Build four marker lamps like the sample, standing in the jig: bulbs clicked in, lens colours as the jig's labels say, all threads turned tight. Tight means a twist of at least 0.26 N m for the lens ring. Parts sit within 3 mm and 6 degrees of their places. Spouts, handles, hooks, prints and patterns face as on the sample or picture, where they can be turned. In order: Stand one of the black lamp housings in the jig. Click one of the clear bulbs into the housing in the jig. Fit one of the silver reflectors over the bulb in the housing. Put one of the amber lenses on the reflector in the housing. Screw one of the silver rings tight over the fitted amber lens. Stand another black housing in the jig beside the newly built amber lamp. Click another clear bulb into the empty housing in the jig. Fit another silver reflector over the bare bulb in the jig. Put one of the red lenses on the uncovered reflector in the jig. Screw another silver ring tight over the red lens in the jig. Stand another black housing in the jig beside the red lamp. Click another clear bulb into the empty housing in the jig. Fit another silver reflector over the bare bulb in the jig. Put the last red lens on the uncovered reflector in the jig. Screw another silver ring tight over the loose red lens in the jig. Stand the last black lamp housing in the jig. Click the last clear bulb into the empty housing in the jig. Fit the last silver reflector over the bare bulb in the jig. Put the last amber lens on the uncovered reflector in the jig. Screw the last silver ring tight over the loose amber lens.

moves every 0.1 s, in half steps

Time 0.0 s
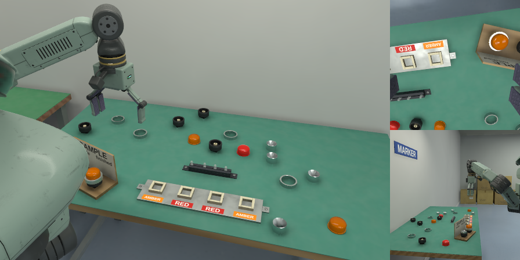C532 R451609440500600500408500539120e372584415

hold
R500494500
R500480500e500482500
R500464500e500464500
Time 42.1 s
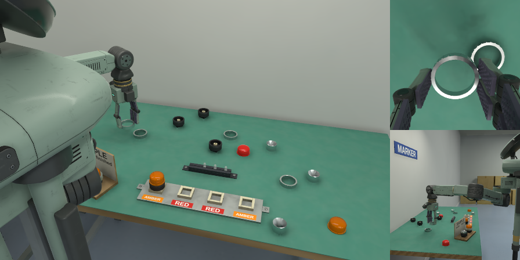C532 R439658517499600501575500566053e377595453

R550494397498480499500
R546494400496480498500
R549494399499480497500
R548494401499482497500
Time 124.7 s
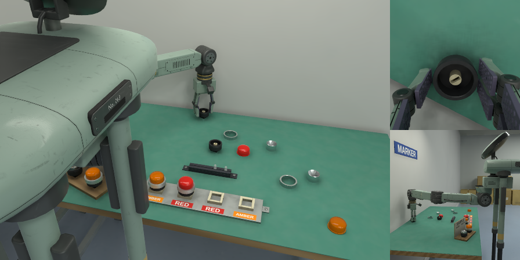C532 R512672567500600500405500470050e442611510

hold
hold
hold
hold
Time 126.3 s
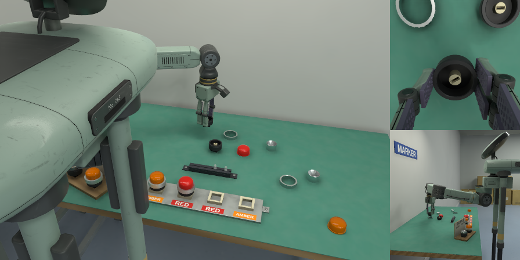C532 R514658524500600501446501416047e425599508

R505500379498448499500
R505500379498448499500
R504498378498446499500
R505498379498448499500
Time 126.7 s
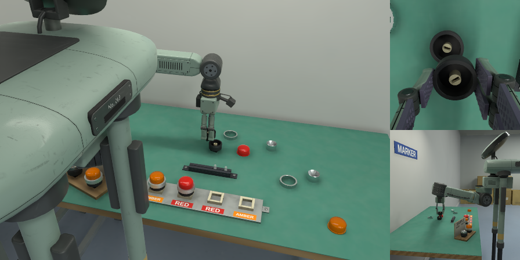C532 R515658499500600501481501402047e424595507

R505498379497448501500
R505500380497450501500
R505500379498448499500
R505498379498448499500e547476496
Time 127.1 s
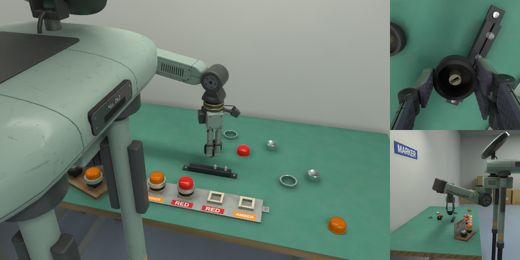C532 R516658474500600501517501401047e430588505

R505498379498448499500e557500504
R505500380498450499500e566500502
R505502380498450499500e576504499
R506508383498448499500e588508496
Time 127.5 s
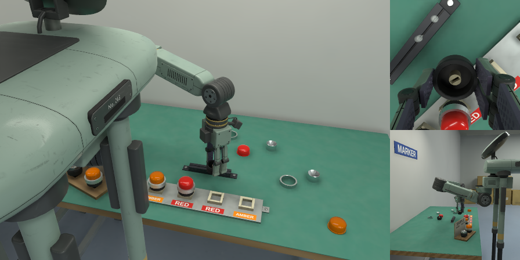C532 R516658450500600501550501413047e444587505

R504520391498452499500e588504491
R503534421498464499500
R501542457498478499500
R500530485
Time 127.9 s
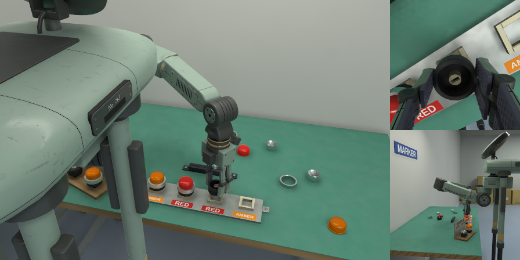C532 R517665436500600500568500427047e458588504

R502512496
hold
hold
R500504500
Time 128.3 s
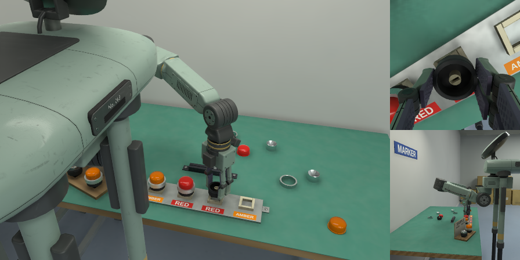C532 R517666436500600500568500427047e459588504

R501510498
R501512498
R501512498
R500514500
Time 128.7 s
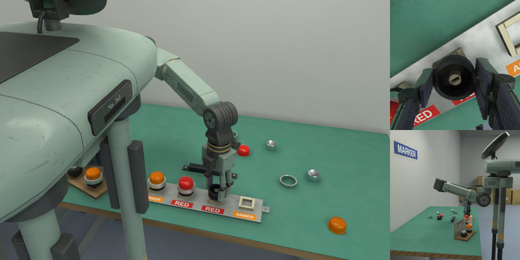C532 R517668436500600500568500427047e460589504

R500516500
R502512501
hold
R502500501500500500500
hold
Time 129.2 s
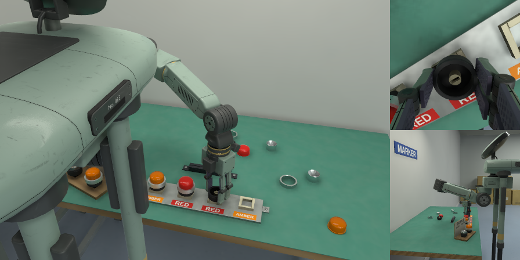C532 R517670436500600500568500427047e460590504

R500500500500500500514
hold
R500500500
hold
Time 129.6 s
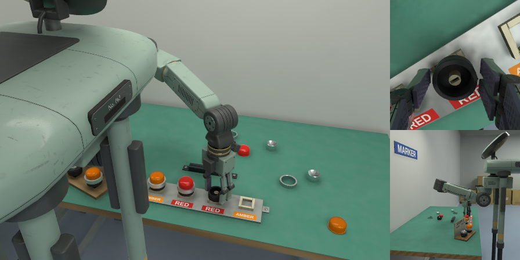C532 R517670436500600500568500427061e461590504

R500496500
R500476500
R500456504500496500500
R502452531500482500500
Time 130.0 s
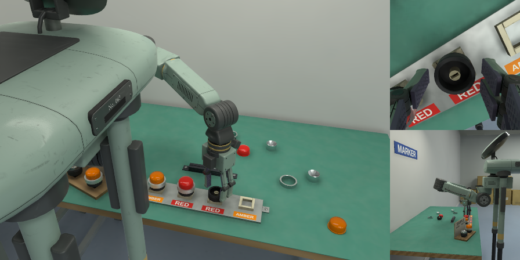C532 R517665436500600500569500428061e459588503

R503462560500466500500e442492508
R503474586500454500500e434526518
R503484597500448500500e431534519
R505492602500448500500e434520512
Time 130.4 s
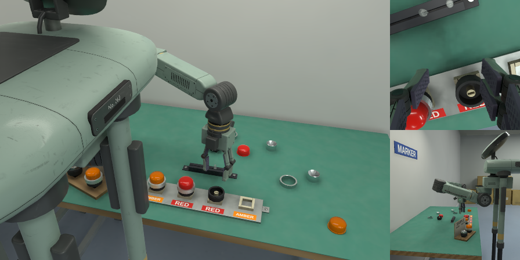C532 R518659451500600500587500451061e446590506

R504498593502454501500e449502502
R502506572502466501500
R501512548502482501500
R502510527
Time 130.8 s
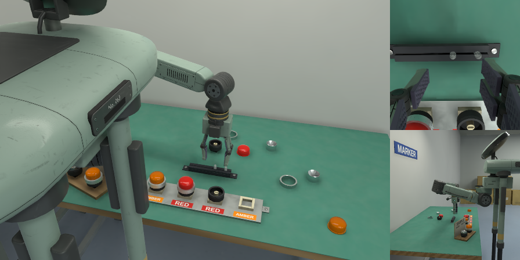C532 R518660467500600500596500473061e438591507

R501504509500498500500
R500502500
hold
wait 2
R501500498
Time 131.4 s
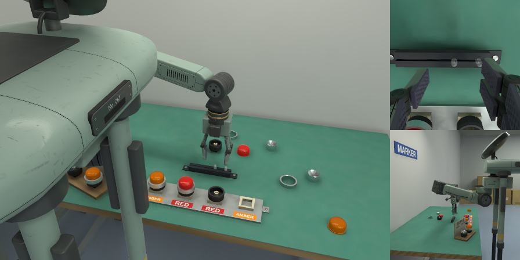C532 R518661468500600500597500474061e437592507

hold
R499500497
hold
hold
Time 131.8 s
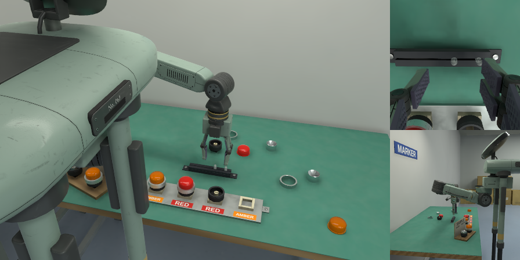C532 R518661467500600500597500474061e437592507

hold
R500504500500500500460
R498508499
R498516499
R500520500
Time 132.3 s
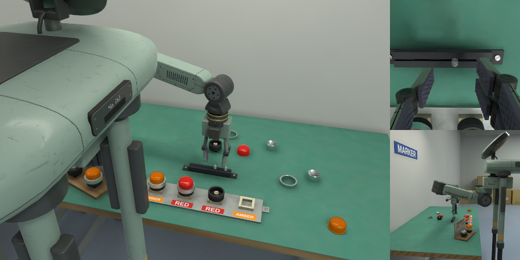C532 R518663467500600500597500474046e437592507

R500526500
R500528500
R500526500
R500520500
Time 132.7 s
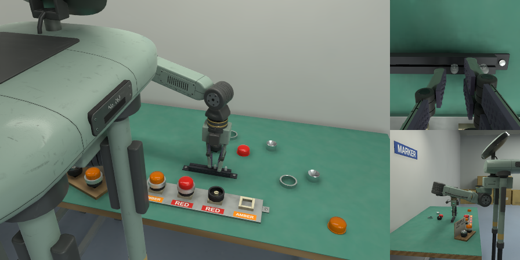C532 R518668467500600500597500474021e438595508

R500512500
hold
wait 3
R500500500500500500479
hold
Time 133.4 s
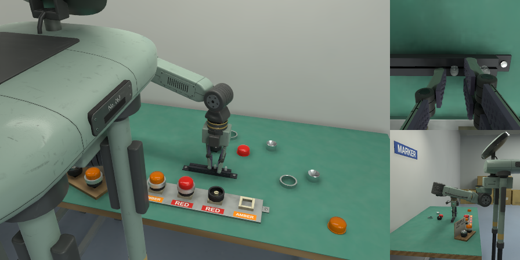C532 R518669467500600500597500474020e438595508

hold
hold
hold
hold
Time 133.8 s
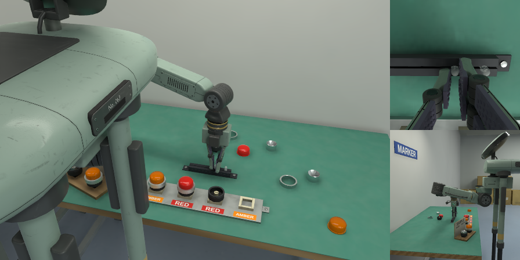C532 R518669467500600500597500474009e438595508

hold
hold
R500496500
R500470500
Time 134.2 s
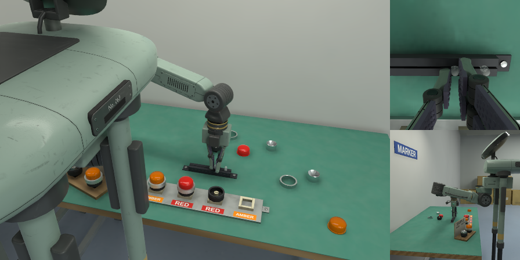C532 R518669467500600500597500474008e438595508

R500446496
R498444469
R497460436
R497476408
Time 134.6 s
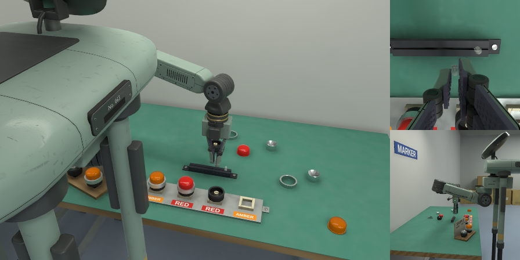C532 R518659461500600500597500474008e440590506

R498486397e562482491
R495496394
R494504400e576504490
R496514422e566528497
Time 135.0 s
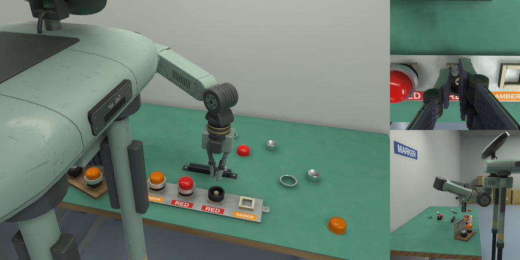C532 R517658441500600501597500474008e454586504

R498522449e549534501
R499518476
hold
hold
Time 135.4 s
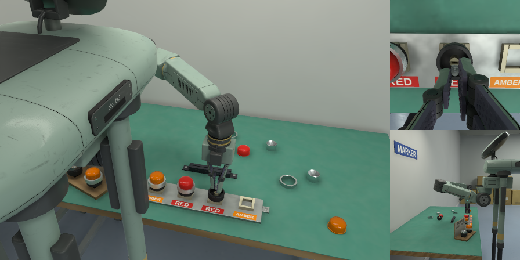C532 R517661434500600500597500474008e461590504

hold
hold
hold
R500508500
R500516500
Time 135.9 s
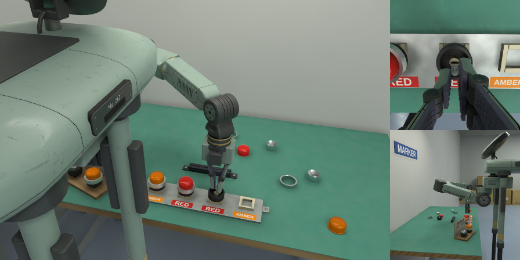C532 R517661434500600500597500474008e460591504

R500520500
R500518500
R500518500
R500522500
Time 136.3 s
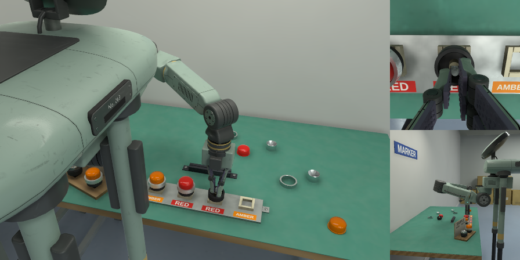C532 R517665434500600500597500474008e461592504

R500524500
R500532500
R500534500
R500526500
